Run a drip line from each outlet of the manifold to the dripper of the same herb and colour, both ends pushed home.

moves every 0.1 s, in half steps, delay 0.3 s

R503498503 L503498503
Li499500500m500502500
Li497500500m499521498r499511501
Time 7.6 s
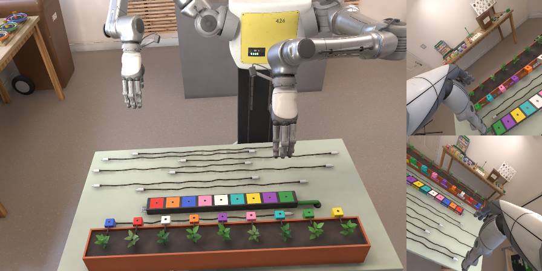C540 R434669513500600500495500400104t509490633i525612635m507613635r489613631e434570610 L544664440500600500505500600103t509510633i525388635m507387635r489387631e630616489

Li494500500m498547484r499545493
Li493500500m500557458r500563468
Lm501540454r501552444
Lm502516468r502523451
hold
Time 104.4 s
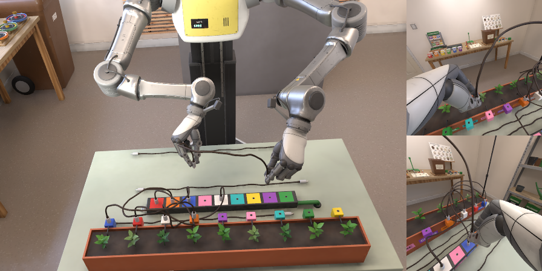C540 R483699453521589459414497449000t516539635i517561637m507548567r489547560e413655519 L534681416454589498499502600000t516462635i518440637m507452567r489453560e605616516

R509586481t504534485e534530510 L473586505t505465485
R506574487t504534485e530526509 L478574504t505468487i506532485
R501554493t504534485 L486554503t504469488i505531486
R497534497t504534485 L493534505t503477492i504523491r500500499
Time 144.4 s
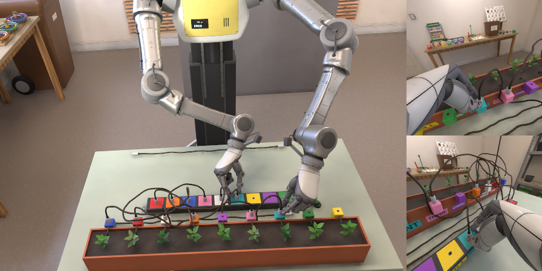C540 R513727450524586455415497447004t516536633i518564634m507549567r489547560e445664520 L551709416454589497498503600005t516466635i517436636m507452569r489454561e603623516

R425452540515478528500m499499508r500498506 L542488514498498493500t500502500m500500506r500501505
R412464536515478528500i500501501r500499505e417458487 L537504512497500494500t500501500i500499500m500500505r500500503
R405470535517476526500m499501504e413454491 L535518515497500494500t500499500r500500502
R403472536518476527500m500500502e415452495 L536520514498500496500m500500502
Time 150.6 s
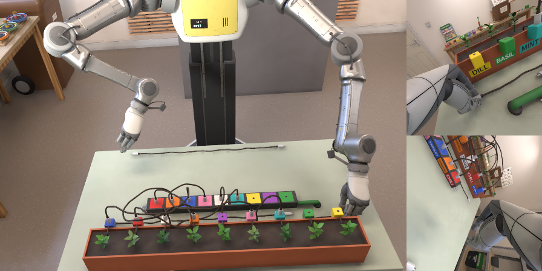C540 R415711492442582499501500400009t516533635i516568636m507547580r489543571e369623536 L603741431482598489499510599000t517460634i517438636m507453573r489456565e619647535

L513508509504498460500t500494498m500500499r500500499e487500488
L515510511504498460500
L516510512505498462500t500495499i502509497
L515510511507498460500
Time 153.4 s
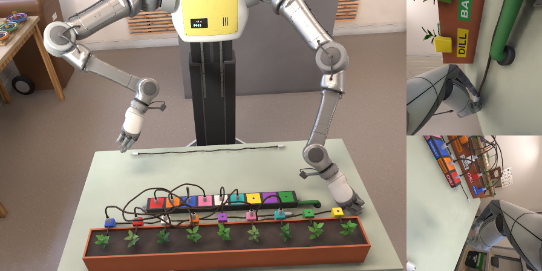C540 R415711492442582499501500400009t516533635i516568636m507547580r489543571e370622535 L616741437572569501498500600010t515469634i517435635m507451569r489454561e604651527

L496434502e524454492
L494432503r500500502
L497454500
L499482501
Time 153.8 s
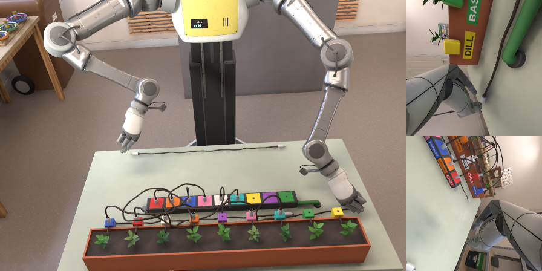C540 R415711492442582499501500400009t516533635i516568636m507547580r489543571e369622536 L615734436572569501499500600010t516468634i516431636m507453579r489457570e609645527

Li500501500
hold
hold
hold
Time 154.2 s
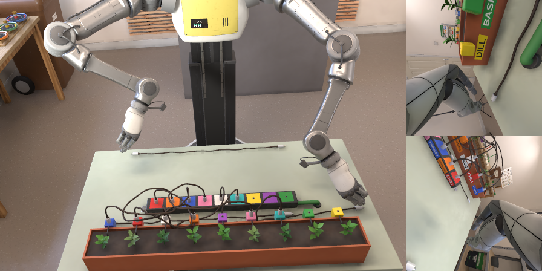C540 R415711492442582499501500400009t516533635i516568636m507547580r489543571e369622536 L615728436572569501499500600009t516468634i516431636m507453580r489457571e611641527

hold
L501498501
hold
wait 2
L500518503501498484500
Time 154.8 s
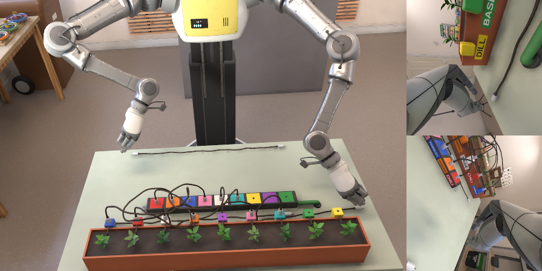C540 R415711492442582499501500400009t516533635i516568636m507547580r489543571e369622536 L615728436572569501498500600009t516468634i516432636m507453580r489457571e611641527

L502540504501496469500
L499554504501496460500
L500548503500498462500
L499540504499498475500
L499530504499500489500
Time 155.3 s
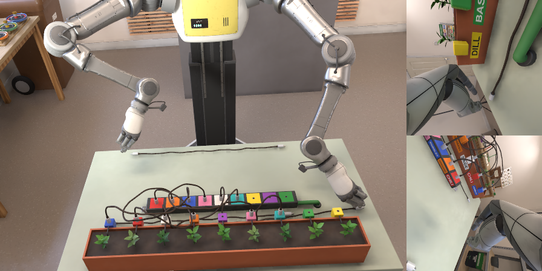C540 R415711492442582499501500400009t516533635i516568636m507547580r489543571e369622536 L616733437580559503496499600009t516468634i516432636m507453580r489457571e601650525

L500522503
L500518503
L500512503
L500508503
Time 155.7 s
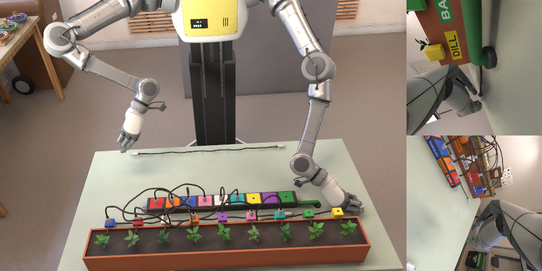C540 R415711492442582499501500400009t516533635i516568636m507547580r489543571e369622536 L616741437588547504495500600009t516468634i516432636m507453580r489457571e591659525

hold
Li500502500
Lt501496501i501505500
Li501506500
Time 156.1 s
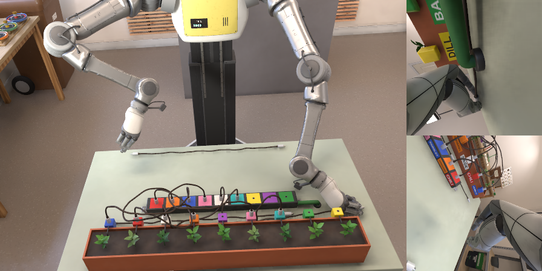C540 R415711492442582499501500400009t516533635i516568636m507547580r489543571e370622536 L616742436589546504495500600009t516468634i516432636m507453580r489457571e589661526

Lt501495500i501507500
Lt501492499i501508499
Lt501492499i501509499
Lt501493499i501510498
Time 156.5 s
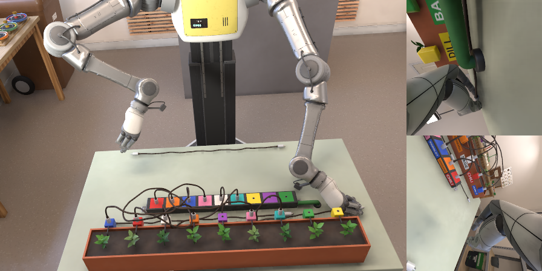C540 R414711492442582499501500400009t516533635i516568636m507547580r489543571e370623536 L616742436589546504496501600007t516467635i516434636m506453580r489457571e589661526

Lt501492499
Lt501494499i501507498
Lt501489497i502514496m500500499r500500499
Lt502481493i504521492m500500497r500500497
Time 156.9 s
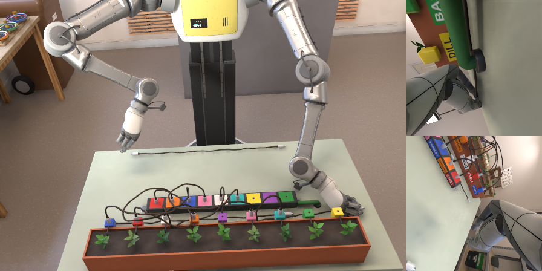C540 R414711492442582499501500400009t516533635i516568636m507547580r489543571e370622536 L616742436589546504496500600003t516464635i517437637m506453580r489457571e589661525

Lt503475490i505527489m500500496
Lt503476491r500500497
Lt502477491m500500497r500500497
Lt502477491m500500497r500500497
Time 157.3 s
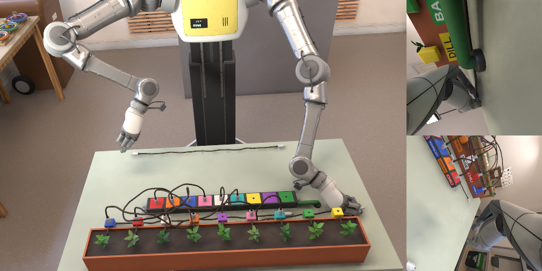C540 R415711492442582499501500400009t516533635i516568636m507547580r489543571e370622535 L616742436589546504496500600000t516462635i517438637m506453578r489457569e589661525

Lt502477491m500500497r500499497
Lt502477491m500500497r500499497
L502506507t503473489i506530486m500500497r500499497
L505492507t504469486i507534483m500500497r500499497
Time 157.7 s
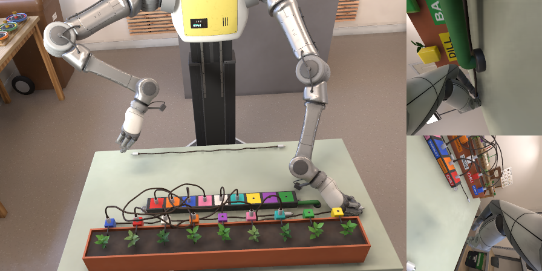C540 R415711492442582499501500400009t516533635i516568636m507547580r489543571e370622536 L616742436589546504496500600000t516462635i517439637m506453574r489457565e589661525

L507472507500502503500t504468486i507535483m500500497e532466491
L512440505t504468486m500499497r500499499e552440488
L512414505500504503500t503471488i506532485r500498499
L507396504502502504500t504468486i507534483
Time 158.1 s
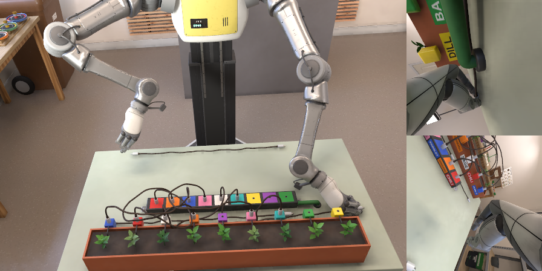C540 R415711492442582499501500400009t516533635i516568636m507547580r489543571e370623536 L616741437589546504496500600000t517461634i517439637m507453570r489455561e593658525

L504386501500500506500t504467485
L500380500500500508500t504467485e554412498
L499378501500500508500t504468486e548410501
L499374501500500508500t504468486e541414502
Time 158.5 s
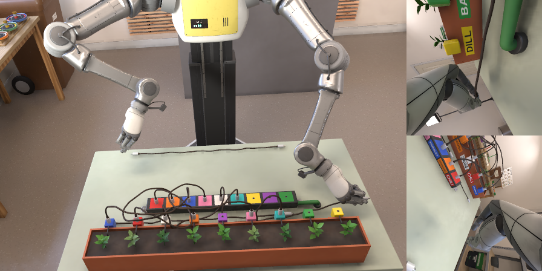C540 R415711492442582499501500400009t516533635i516568636m507547580r489543571e369622536 L618724437588548501499500600000t516462635i517440637m507452568r489453560e607642524

L496374502500498508500t504468486e534420507
L496374502500498508500t504468486e529426507
L496376502500498508500t504468486e524430509
L497376500500500508500t504468486e522426512
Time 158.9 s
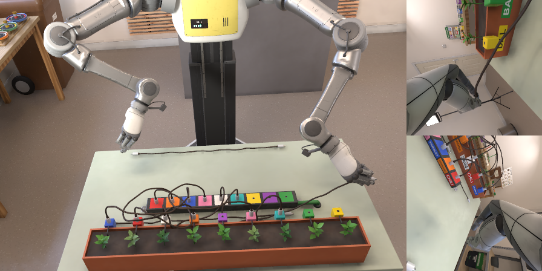C540 R415711492442582499501500400009t516533635i516568636m507547580r489543571e369622536 L617700437585553500499500600000t516462635i517439637m507452568r489453560e617623526

L497374500500500508500t504468486
L496374502502498507500t504468486
L494378503506498508500t502475490i505528488
L494378500509498508500t502479493i504523491e499436504
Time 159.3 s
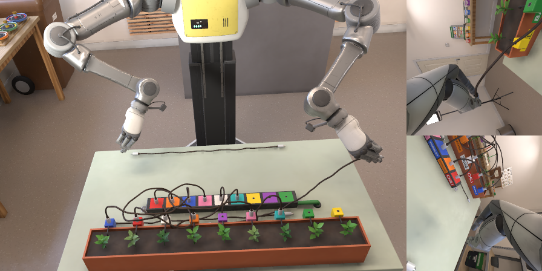C540 R415711492442582499501500400009t516533635i516568636m507547580r489543571e369622536 L616676436581559501499500600000t516462635i517439637m507452568r489453560e623608529

L494378500512498508500t503476491i505526489e492434500
L493378499513498509500t503473489i505529486e486438498
L493380502513498509500t503476491i504526489e483442498
L497382503513498509500t503473489i505529487e482442499
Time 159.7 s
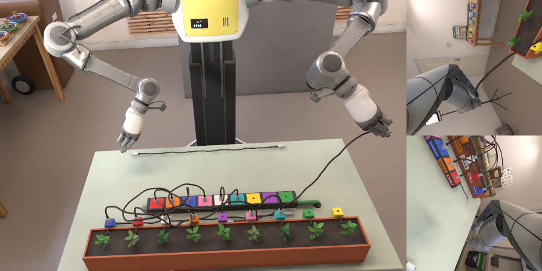C540 R415711492442582499501500400009t516533635i516568636m507547580r489543571e370622535 L615651436578563504498495600000t516462635i519439637m507452568r489453560e625594532

L503388503512500508500t503470487i506531485
L516400506509500505500t504467485i507534482
L527410512t504467485
L536426520503500500500t504467486
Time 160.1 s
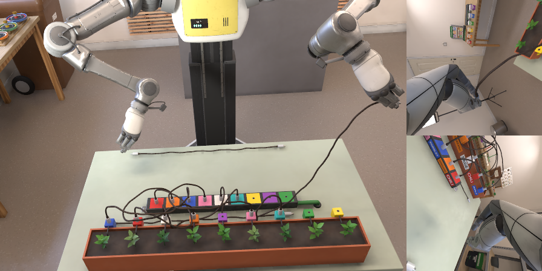C540 R415711492442582499501500400009t516533635i516568636m507547580r489543571e370622536 L614627437573567511498486599000t516462635i518440637m507452568r489453560e622582533

L538438532503504500500t503475490i505527488
L527458557507510498500t502483494i503519493m500499499r500500499
L516474583510514498500t502483495i503518494e541480559
L505490605515518498500t502481494i503520493e547482573
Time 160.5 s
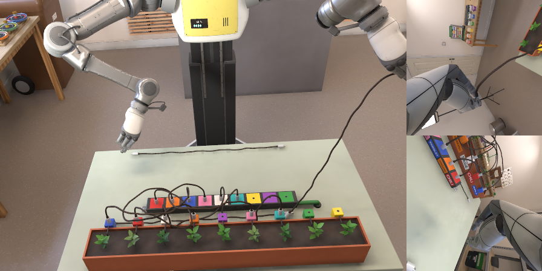C540 R415711492442582499501500400009t516533635i516568636m507547580r489543571e370622536 L620610439572568513499482598000t516462635i517440636m507452568r489453560e624576537

L498500615517522499500t502479492i504523490m500501500r500500501e547488579
L484506613517522499500t503475490i505526488e542494573
L469504602514520499500t503472489i505529487e530494560
L441502582511516499500t504470487i504531485
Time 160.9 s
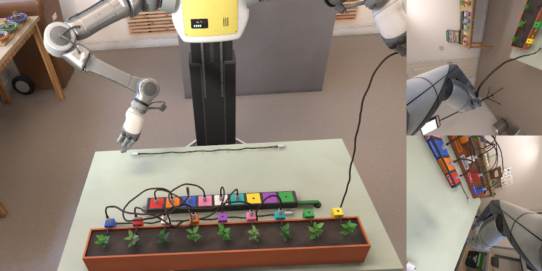C540 R415711492442582499501500400009t516533635i516568636m507547580r489543571e369622536 L623606456574566510510474596001t516462635i517439637m507451567r489453559e635573553

L417502565507514501500t505467485i506534482
L397502550504512501500t504467485
L389500542503510500500t504468486i507534483
L385498531501506501500t505467486e462478446
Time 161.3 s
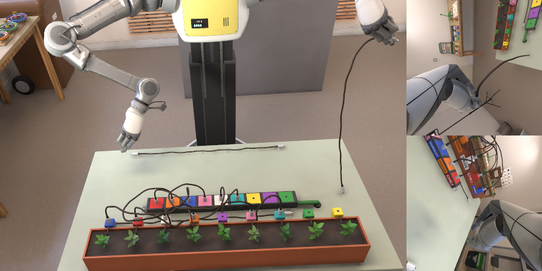C540 R415711492442582499501500400009t516533635i516568636m507547580r489543571e370622536 L615606475576565504523467591000t516462635i517440637m507452567r489453560e639571562

L382496522501504501500t505467486e450472436
L380494512501502501500t505467486e437472424
L380494504t505467486e427474420
L380494501t504467486
